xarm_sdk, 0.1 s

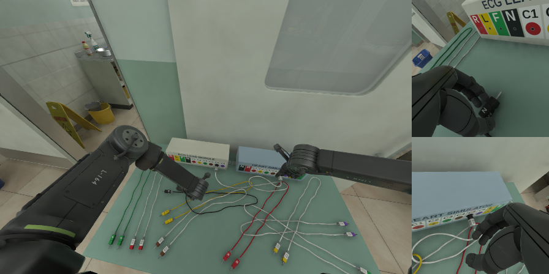R 433 -312 172, 1 30 -95, 48 -84 -26, 19, tips 12 23 104, 19 55 105, 5 55 105, -9 34 55, -18 33 50. L 446 92 17, 13 -8 -99, -53 -85 0, 22, tips 12 -22 104, 20 -57 106, 5 -57 105, -9 -35 55, -18 -33 49. Base. Camera 135 -1 694, 70 0 -71, 1 -100 0
right.set_servo_cartesian([433.3, -311.7, 172.3, -164.7, -8.9, 27.5])
right.set_gripper_position(204)
right.move_thumb(12.2, 23.0, 104.4)
right.move_index(19.4, 54.8, 104.8)
right.move_middle(5.0, 55.2, 105.1)
right.move_ring(-8.6, 34.0, 55.4)
right.move_little(-18.1, 32.6, 50.1)
left.set_servo_cartesian([446.0, 92.2, 17.3, 179.9, -8.9, -32.1])
left.set_gripper_position(233)
left.move_thumb(12.1, -22.0, 104.4)
left.move_index(20.1, -56.8, 105.9)
left.move_middle(5.1, -56.7, 105.3)
left.move_ring(-8.6, -34.6, 54.5)
left.move_little(-17.7, -32.7, 49.3)
base.move(0.0, 0.0, 0.0)

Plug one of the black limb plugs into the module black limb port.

right.set_servo_cartesian([433.3, -311.8, 172.3, -164.7, -8.9, 27.5])
right.set_gripper_position(209)
right.move_thumb(12.4, 23.1, 104.4)
right.move_index(19.4, 54.7, 104.8)
right.move_middle(5.1, 55.1, 105.1)
right.move_ring(-8.6, 34.0, 54.8)
right.move_little(-17.5, 32.6, 49.4)
left.set_servo_cartesian([434.4, 99.8, 39.6, 179.9, -8.9, -32.1])
left.move_thumb(12.2, -21.9, 104.5)
left.move_middle(5.0, -56.1, 105.5)
left.move_ring(-8.7, -34.6, 54.6)
left.move_little(-17.6, -32.7, 49.9)
base.move(0.1, 0.0, 0.0)
